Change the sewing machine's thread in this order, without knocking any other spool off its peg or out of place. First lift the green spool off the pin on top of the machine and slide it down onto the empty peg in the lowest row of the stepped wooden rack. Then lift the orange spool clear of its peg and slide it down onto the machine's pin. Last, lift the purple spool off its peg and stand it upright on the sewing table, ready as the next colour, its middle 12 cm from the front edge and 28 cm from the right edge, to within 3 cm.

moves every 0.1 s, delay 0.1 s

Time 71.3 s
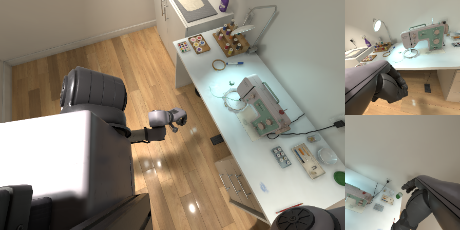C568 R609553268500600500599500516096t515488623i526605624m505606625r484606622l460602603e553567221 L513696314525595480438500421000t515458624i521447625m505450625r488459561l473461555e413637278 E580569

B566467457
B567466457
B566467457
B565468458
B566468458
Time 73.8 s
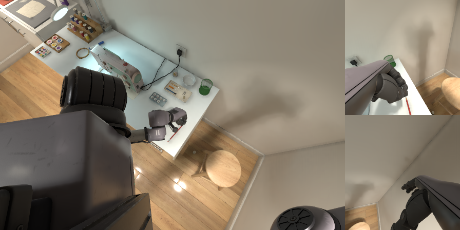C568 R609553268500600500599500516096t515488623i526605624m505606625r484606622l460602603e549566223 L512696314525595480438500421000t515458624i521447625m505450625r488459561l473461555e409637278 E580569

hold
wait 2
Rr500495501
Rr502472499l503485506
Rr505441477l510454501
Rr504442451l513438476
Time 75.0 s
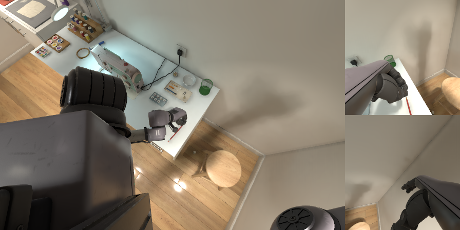C568 R609553268500600500599500516096t515488623i526605624m505606625r489540568l473537563e549566223 L512696314525595480438500421000t515458624i521447625m505450625r488459561l473461555e409637278 E580569

R502504499500501501500
R506512497500504501500
R510521494500507502500
R513531491500510504500
R516541488499514504500
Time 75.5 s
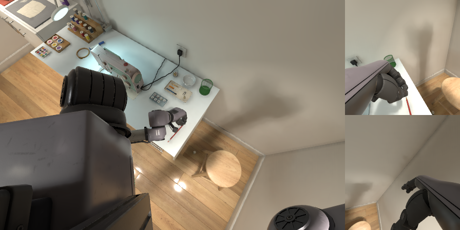C568 R611560267497600500600503509096t515488623i526605624m505606625r489540566l473538559e550571223 L512696314525595480438500421000t515458624i521447625m505450625r488459561l473461555e409637278 E580569

R518551484499517505500
R518561480498519505500
R518569476497521505500
R515576473496522504500
R512582469496523502500
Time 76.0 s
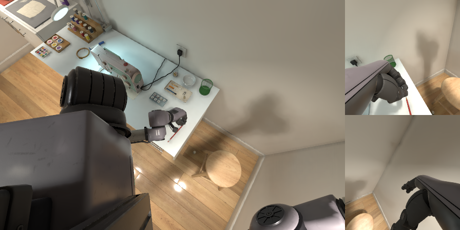C568 R621597254487599499594513470096t515488623i526605624m505606625r489540566l473538559e548589220 L512696314525595480438500421000t515458624i521447625m505450625r488459561l473461555e409637278 E580569

R508586465496522501500
R505588462497521499500
R501592459498521497500
R496591457499519495500
R491591455500517494500
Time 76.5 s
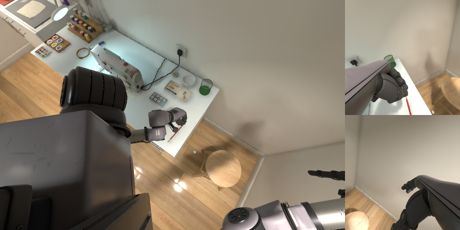C568 R623640235488599500577509437096t515488623i526605624m505606625r489540566l473538559e538617212 L512696314525595480438500421000t515458624i521447625m505450625r488459561l473461555e409637278 E580569

R485586454502515492500
R479583453502514491500
R472579452502514490500
R466573453502512490500
R460569452502511490500
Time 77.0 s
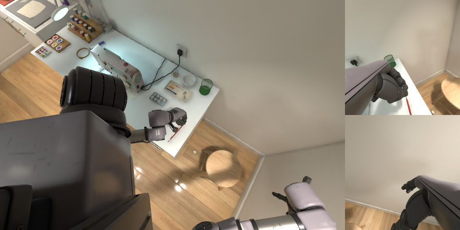C568 R613686210504600505558501418096t515488623i526605624m505606625r489540566l473538559e515642196 L513696314525595480438500421000t515458624i521447625m505450625r488459561l473461555e409637279 E580569

R456561454502510490500
R453554457502508490500
R452546461502506491500
R451540463503506492500
R451533466504505492500
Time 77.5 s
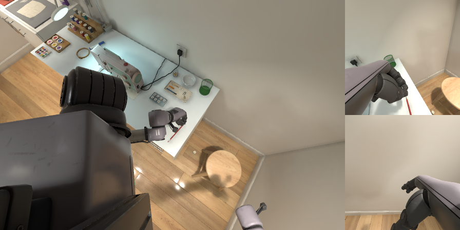C568 R588716187523597506544496411096t515488623i526605624m505606625r489540566l473538559e486652179 L512696314525595480438500421000t515458624i521447625m505450625r488459561l473461555e409637279 E580569

R452527470504503493500
R455521475503502494500
R459517479503502495500
R463513482504501496500
R467510485504501496500
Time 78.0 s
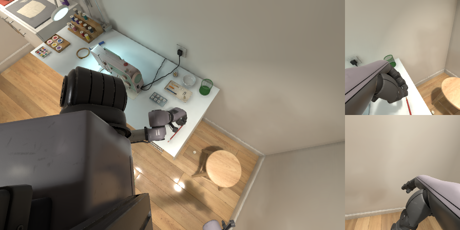C568 R564728173534593512539497408096t515488623i526605624m505606625r489540566l473538559e463651166 L512696314525595480438500421000t515458624i521447625m505450625r488459561l473461555e409637279 E580569

R473506489503501497500
R479504492502500498500
R485503494502500498500
R490502496
hold
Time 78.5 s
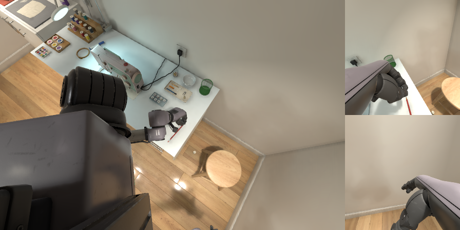C568 R552731168539591516538500408096t515488623i526605624m505606625r489540566l473538559e453648161 L512696314525595480438500421000t515458624i521447625m505450625r488459561l473461555e409637279 E580569

R500500500
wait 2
B500500501
B500500505
B500500512
B500500521
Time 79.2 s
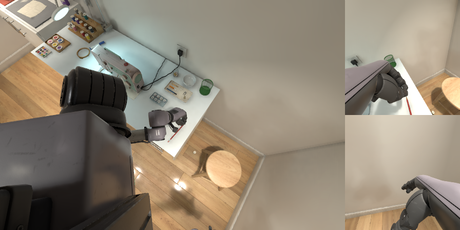C568 R551731168539591516538500408096t515488623i526605624m505606625r489540566l473538559e454648161 L512696314525595480438500421000t515458624i521447625m505450625r488459561l473461555e408637278 E580569

B500500530
B501500539
B501500547
B501500553
B501501559
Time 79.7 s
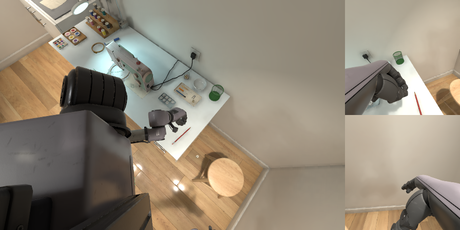C568 R551731168539591516538500408096t515488623i526605624m505606625r489540566l473538559e455648161 L512696314525595480438500421000t515458624i521447625m505450625r488459561l473461555e408637278 E580569

B501501565
B501500570
B501500574
R500500499 B501500578
B501500580
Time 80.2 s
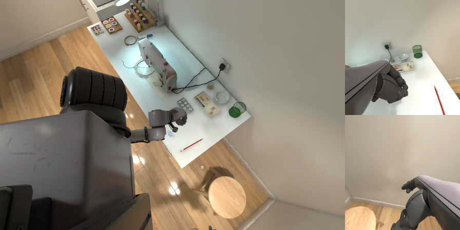C568 R551731168539591516538499408096t515488623i526605624m505606625r489540566l473538559e456648161 L512696314525595480438500421000t515458624i521447625m505450625r488459561l473461555e407637277 E580569

B501500580
B502500582
B502501581
B501501581
B501500578
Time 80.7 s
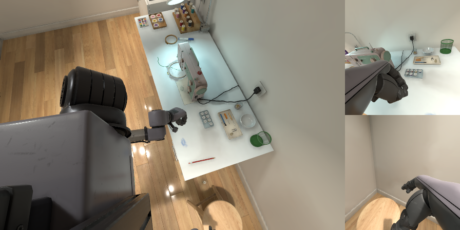C568 R551731168539591516538499408096t515488623i526605624m505606625r489540566l473538559e456648161 L513696314525595480438500421000t515458624i521447625m505450625r488459561l473461555e407637277 E580569

B501500574
B501500570
B501500567
B501500559
B501500555
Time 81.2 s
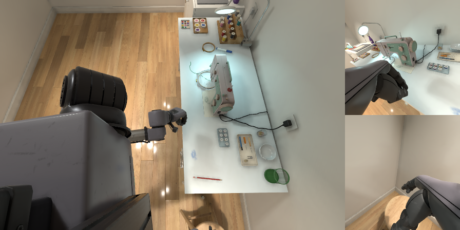C568 R551731168539591516538500408096t515488623i526605624m505606625r489540566l473538559e455648161 L512696314525595480438500421000t515458624i521447625m505450625r488459561l473461555e408637278 E580569

B501500546
B501500540
B501501532
B500501524
B500500515
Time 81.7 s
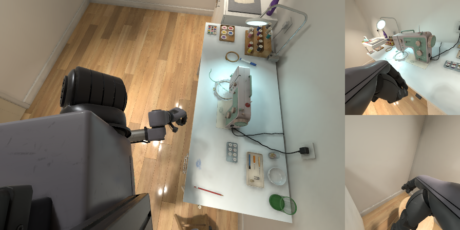C568 R551731168539591516538500408096t515488623i526605624m505606625r489540566l473538559e453648161 L512696314525595480438500421000t515458624i521447625m505450625r488459561l473461555e409637279 E580569

hold
hold
hold
hold
hold
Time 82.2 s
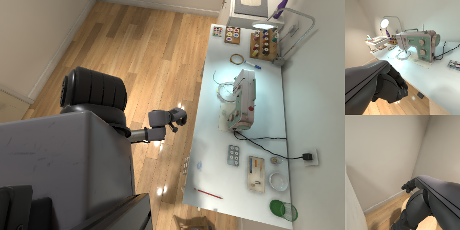C568 R551731168539591516538500408096t515488623i526605624m505606625r489540566l473538559e453648161 L512696314525595480438500421000t515458624i521447625m505450625r488459561l473461555e409637278 E580569

E499500
E490500
E470500
E444500
E416500
E389500
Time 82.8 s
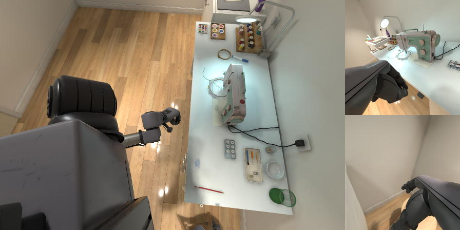C568 R564731180535591523556500417096t515488623i526605624m505606625r489540566l473538559e469648154 L497696316528595486455500411000t515458624i521447625m505450625r488459561l473461555e402637260 E569569

E367500
E349500
E335500
E329500
E330500
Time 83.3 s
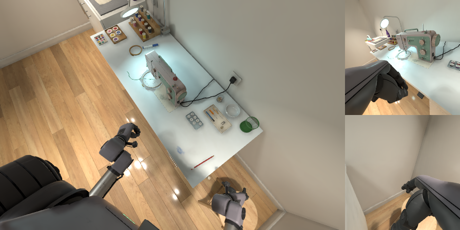C568 R583731254504591542600500492096t515488623i526605624m505606625r489540566l473538559e545648163 L435696285529595513542500409000t515458624i521447625m505450625r488459561l473461555e420637177 E517569

E336500
E347500
E364500
E387500
E415500
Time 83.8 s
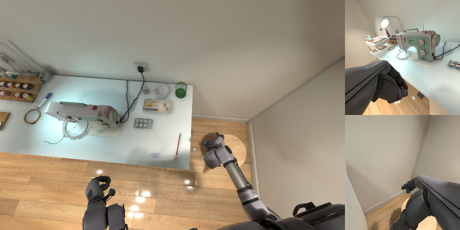C568 R551731305475591534581500559096t515488623i526605624m505606625r489540566l473538559e581648212 L418696233513595529591500459000t515458624i521447625m505450625r488459561l473461555e477637141 E476569

E444500
hold
hold
hold
hold
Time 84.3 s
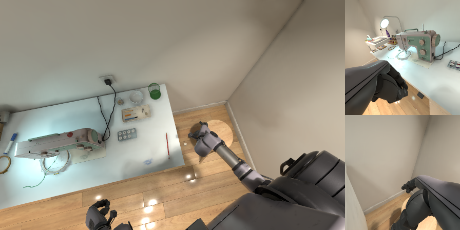C568 R536731315469591529568500574096t515488623i526605624m505606625r489540566l473538559e584648229 L420696218507595531597500477000t515458624i521447625m505450625r488459561l473461555e496637139 E465569

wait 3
R500502500t500503501i500497501m500497500
R500504500t500507501i499493501m500493500
Rt500509501i499491501m500490500
Rt500510500i499490500m500489500
Rt500510500i499491500m500489500
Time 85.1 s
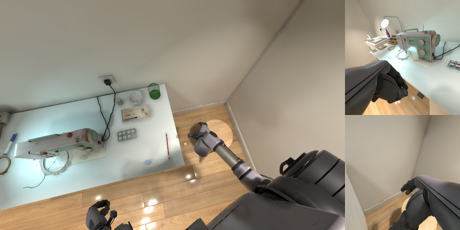C568 R536732315469591529568500574083t515498624i525595626m505596625r489540566l473538559e584648229 L420696218507595531597500477000t515458624i521447625m505450625r488459561l473461555e496637139 E465569

Rt500511500i499490500m500489500
Rt500511500i499490500m500489500
Rt500511500i499490500m500489500
Rt500504500i500499500m500498500
Rt501516498i500494499m500493498r500500497l500500498
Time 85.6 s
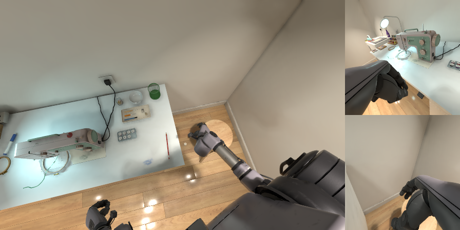C568 R536732315469591529568500574053t515513624i524582626m505581625r489540566l473538559e584648229 L420696218507595531597500477000t515458624i521447625m505450625r488459561l473461555e496637139 E465569

Rt500501500i500498500m500498500r500500499l500499500
R500502500t500501500i500496500m500497500l500500501 L500502500
R500505500t500508499i500494500m500495500r500499500l500500499e500505500 L500505500e500505500
R500509500t500499500i500499500m500499500r500500501l500500501e500510500 L500509500e500510500
R500513500r500500501e501515500 L500513500e500515500
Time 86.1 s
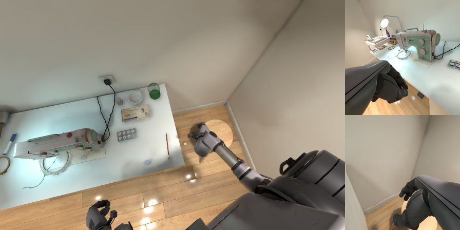C568 R536732315469591529568500574040t516520624i523576625m505575625r489540565l473537559e584648229 L420696218507595531597500477000t515458624i521447625m505450625r488459561l473461555e496636139 E465569

R500516500l500500501e501517500 L500516500e500517500
R500520500e500520500 L500520500e500519500
R500523500e499521500 L500523500e500520500
R500526500e498522501 L500526500e499521501
R500525500e498522501 L500525500e499522500
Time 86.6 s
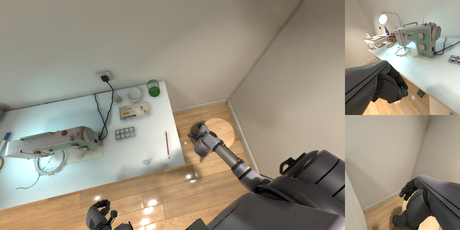C568 R536734315469591529568500574046t515516624i523577626m505577625r489540566l473538560e583648230 L420697218508595530597500477000t515458624i521447625m505450625r488459561l473461555e496636139 E465569

R500520500e500521500 L500520500e500521500
R500521500e500521500 L500521500e500521500
R500522500e500521500 L500522500e500521500
R500521500e500521500 L500521500e500521500
R500520500e501521499 L500519500e500521500
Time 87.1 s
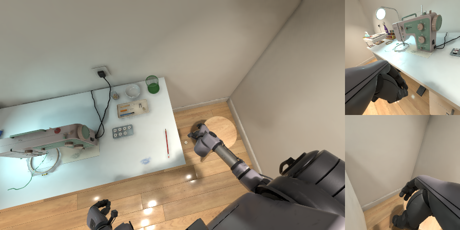C568 R536734315469591529568500574046t515516624i523577626m505577625r489540566l473538560e583649230 L420698218507595531597500477000t515458624i521447625m505450625r488459561l473461555e496637139 E465569

R500520499e501521499 L500520500e500521500
R500522500e500521500 L500522500e500521500
R500521500e500520500 L500521500e500520500
R500519500e500520500 L500519500e500520500
R500520500e500520500 L500520500e500521500
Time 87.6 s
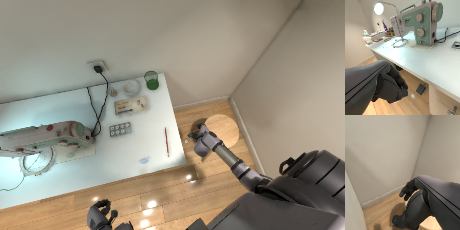C568 R536733315469591529568500574046t515516624i523577626m505577625r489540566l473538560e583648230 L420697218507595531597500477000t515458624i521447625m505450625r488459561l473461555e496636139 E465569

R500521500e500521500 L500521500e500521500
R500519500e501520500 L500520500e500521500
R500521500e500521500 L500521500e500521500
R500521500e500521500 L500520500e500521500
R500521500e500521500 L500521500e500521500
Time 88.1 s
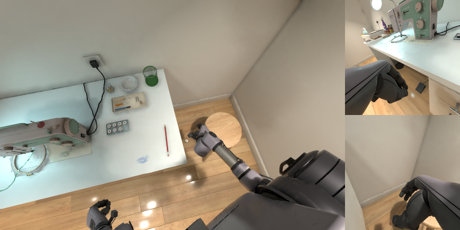C568 R536734315469591529568500574046t515516624i523577626m505577625r489540566l473538560e583649230 L420697218507595531597500477000t515458624i521447625m505450625r488459561l473461555e496637139 E465569

R500520500e501520500 L500520500e500520500
R500521500e500520500 L500520500e500520500
R500521500e500521500 L500521500e500521500
R500521500e500521500 L500522500e500521500
R500520500e500520500 L500520500e500520500
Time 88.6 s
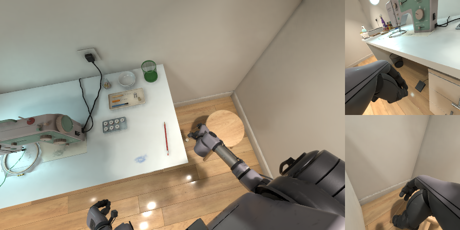C568 R536734315469591529568500574046t515516624i523577626m505577625r489540566l473538560e583649230 L420697218507595531597500477000t515458624i521447625m505450625r488459561l473461555e496637139 E465569

R500520500e500520500 L500519500e500520500
R500521500e500521500 L500521500e500521500
R500521500e500521500 L500521500e500521500
R500520500e501521500 L500520500e500521500
R500520500e500521500 L500521500e500521500
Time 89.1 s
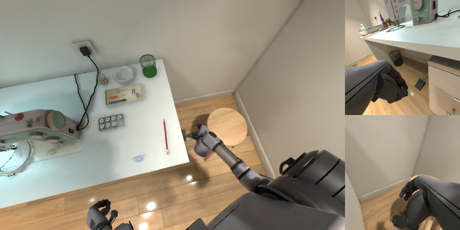C568 R536734315469591529568500574046t515516624i523577626m505577625r489540566l473538560e583649230 L420697218507595531597500477000t515458624i521447625m505450625r488459561l473461555e496637139 E465569

R500520500e500520500 L500520500e500520500
R500520500e500520500 L500520500e500520500
R500517500e501520499 L500517500e500520500
R500514500e503519498 L500514500e501520499
R500510500e502514499 L500510500e501514500
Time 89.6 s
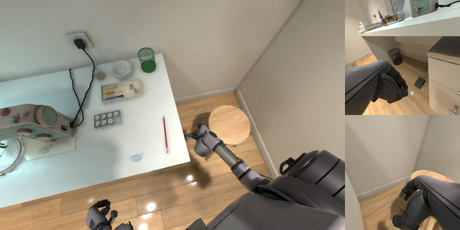C568 R536732315469591529568500574046t515516624i523577626m505577625r489540566l473538560e584648229 L420695218507595531597500477000t515458624i521447625m505450625r488459561l473461555e496636139 E465569

R500506500e501507500 L500506500e500507500
hold
hold
hold
R500501500 L500502500
R500504500e500504500 L500504500e500503500
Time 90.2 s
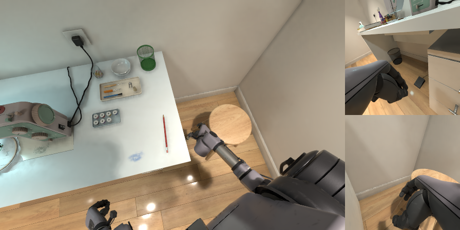C568 R536732315469591529568500574046t515516624i523577626m505577625r489540566l473538560e584648229 L420695218507595531597500477000t515458624i521447625m505450625r488459561l473461555e496637139 E465569

R500508500e500508500 L500508500e500508500
R500511500e500511500 L500511500e500511500
R500513500e500514500 L500514500e500514500
R500517500e500518500 L500518500e500518500
R500521500e500521500 L500521500e500520500
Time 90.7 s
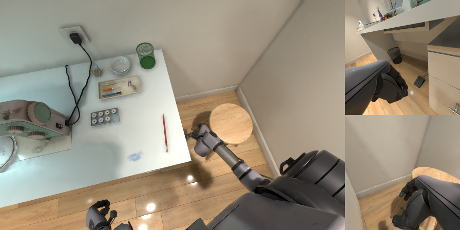C568 R536732315469591529568500574046t515516624i523577626m505577625r489540566l473538560e584650229 L420696218507595531597500477000t515458624i521447625m505450625r488459561l473461555e496638139 E465569

R500523500e499521501 L500523500e500521500
R500526500e497522501 L500526500e500521500
R500524500e498521501 L500524500e500520500
R500522500e499521500 L500521500e500520500
R500520500e500521500 L500520500e500521500
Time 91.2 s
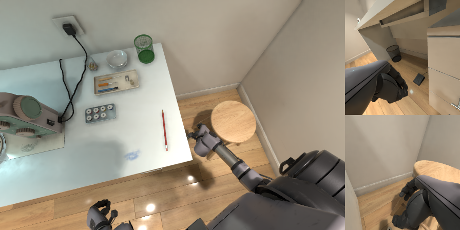C568 R536734315469591529568500574046t515516624i523577626m505577625r489540566l473538560e583649230 L420697218507595531597500477000t515458624i521447625m505450625r488459561l473461555e496637139 E465569

R500520500e501520499 L500519500e500520500
R500521499e500520500 L500520500e500520500
R500521499e500520500 L500521500e500520500
R500520500e500520500 L500520500e500520500
R500519500e501520500 L500519500e500520500
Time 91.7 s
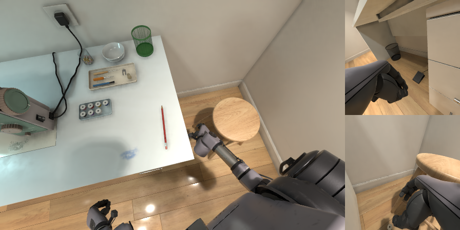C568 R536734314469591529568500574046t515516624i523577626m505577625r489540566l473538560e583649230 L420697218507595531597500477000t515458624i521447625m505450625r488459561l473461555e496637139 E465569

R500520500e500521500 L500521500e500521500
R500520500e501521500 L500521500e500521500
R500521500e500521500 L500521500e500520500
R501522500e500521500 L500521500e500521500
R500520500e500521500 L500520500e500521500
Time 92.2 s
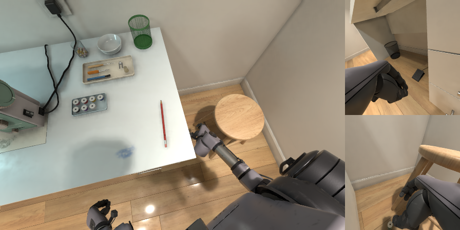C568 R536734315469591529568500574046t515516624i523577626m505577625r489540566l473538560e583649230 L420697218507595531597500477000t515458624i521447625m505450625r488459561l473461555e496637139 E465569

R500521500e500521500 L500521500e500521500
R500521500e500521500 L500521500e500521500
R500520500e500521500 L500520500e500521500
R500521500e500521500 L500521500e500521500
R500521500e500521500 L500521500e500521500
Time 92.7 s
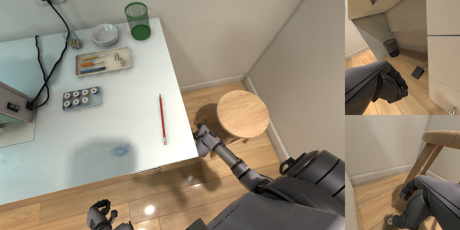C568 R536733315469591529568500574046t515516624i523577626m505577625r489540566l473538560e583650230 L420697218507595531597500477000t515458624i521447625m505450625r488459561l473461555e496638139 E465569

R500521500e500521500 L500521500e500521500
R500522500e500521500 L500521500e500521500
R500521500e500521500 L500520500e500521500
R500520500e500521500 L500521500e500521500
R500520500e500520500 L500521500e500520500
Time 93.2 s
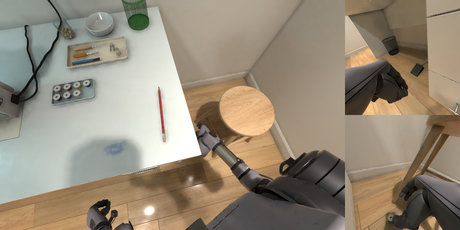C568 R536733315469591529568500574046t515516624i523577626m505577625r489540566l473538560e583649230 L420697218507595531597500477000t515458624i521447625m505450625r488459561l473461555e496637139 E465569

R500521500e500520500 L500521500e500520500
R500520500e500520500 L500520500e500520500
R500519500e501520500 L500519500e500520500
R500520500e500520500 L500519500e500520500
R500520500e500520500 L500520500e500520500
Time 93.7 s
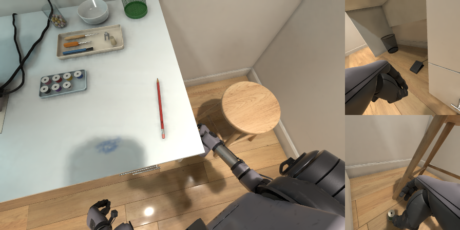C568 R536733315469591529568500574046t515516624i523577626m505577625r489540566l473538560e583650230 L420697218507595531597500477000t515458624i521447625m505450625r488459561l473461555e496638139 E465569

R500521500e500521500 L500521500e500521500
R500520500e500521500 L500520500e500521500
R500521500e500521500 L500521500e500521500
R500520500e501521500 L500520500e500521500
R500516500e502520499 L500516500e501520499
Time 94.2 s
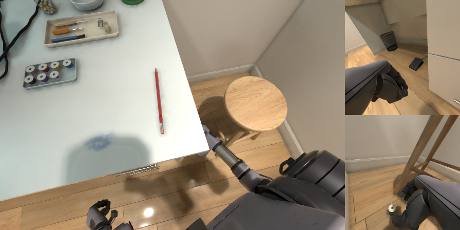C568 R536733315469591529568500574046t515516624i523577626m505577625r489540566l473538560e583650230 L420697218507595531597500477000t515458624i521447625m505450625r488459561l473461555e496638139 E465569

R500513500e503517499 L500513500e501517499
R500510500e501512499 L500510500e501512500
R500506500e500506500 L500506500e500506500
L500503500
hold
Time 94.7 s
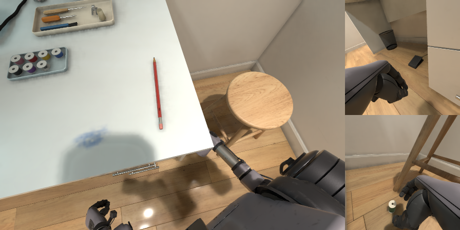C568 R536732315469591529568500574046t515516624i523577626m505577625r489540566l473538560e584648229 L420695218507595531597500477000t515458624i521447625m505450625r488459561l473461555e496637139 E465569

hold
R499507510
R498514520
R497518525
R497520524
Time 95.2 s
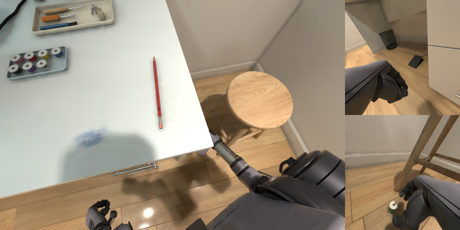C568 R536736320469591529568500574046t515516624i523577626m505577625r489540566l473538560e580650237 L420696218507595531597500477000t515458624i521447625m505450625r488459561l473461555e496637139 E465569

R498521515
R499521506
R500517500
R500515499
R501513500
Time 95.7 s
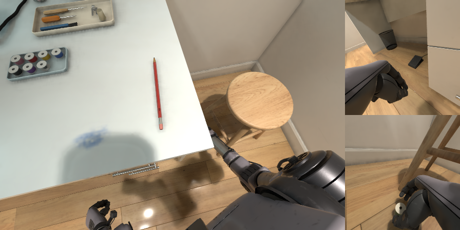C568 R535747326469591529568500574046t515516624i523577626m505577625r489540566l473538560e574652244 L420696218507595531597500477000t515458624i521447625m505450625r488459561l473461555e496637139 E465569

R500511501
R500506501
hold
hold
hold
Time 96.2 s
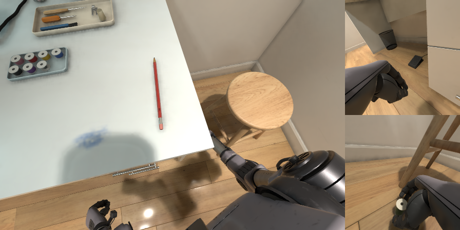C568 R535750326469591529568500574046t515516624i523577626m505577625r489540566l473538560e572652246 L420696218507595531597500477000t515458624i521447625m505450625r488459561l473461555e496637139 E465569

Rt500502500i500498500m500499500
Rt500505500i500495500m500496500
Ri500495500
Rt500504501i499495500m500496501
Rt500504500i499495500m500496500
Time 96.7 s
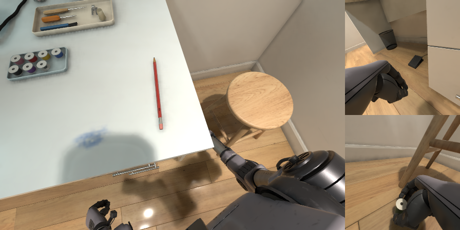C568 R535750326469591529568500574037t515521624i523572626m505573625r489540566l473538560e572652246 L420696218507595531597500477000t515458624i521447625m505450625r488459561l473461555e496637139 E465569

Ri499494500m500495500
Rt499505500i499494500m500495500
Ri499494500m500495500
Rt500504500i499494500m500495500
Rt501500500i500499500m500495500
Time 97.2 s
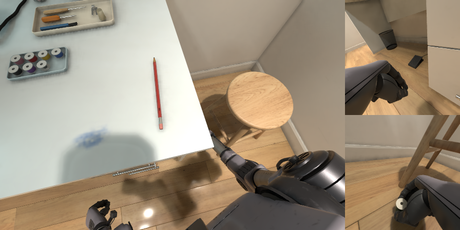C568 R535750326469591529568500574024t515525625i522564626m505565625r489540566l473538560e572652245 L420696218507595531597500477000t515458624i521447625m505450625r488459561l473461555e496637139 E465569

Rm500495500
Rt500506499i500496499m500499499
Rt500512497i499493498m500498498r500500497l500500498
hold
Rm500496498r500500497l500500497
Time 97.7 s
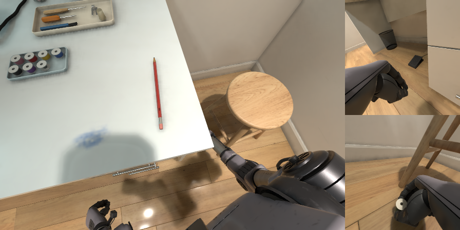C568 R535750326469591529568500574022t514527624i522563626m505564625r489540564l473538558e572652246 L420696218507595531597500477000t515458624i521447625m505450625r488459561l473461555e496637139 E465569

Rt501511497i499493498r500500497
Rl500500498
Rt502511498r500500497l500500498
Rr500500497l500500498
R500499500t502512497m500495498l500500498
R500490500r500501497l500501498
